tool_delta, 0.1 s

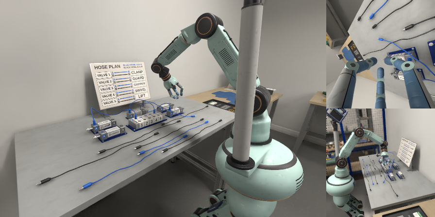R 113 296 1041, 56 79 26, -81 45 36, 21, tips 0 -18 147, 16 9 147, -16 9 147. Base. Camera 1321, 1 36 93, 100 -3 0

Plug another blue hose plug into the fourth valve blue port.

R491473540510503474499t500501499i500500500m499500500 B500500500
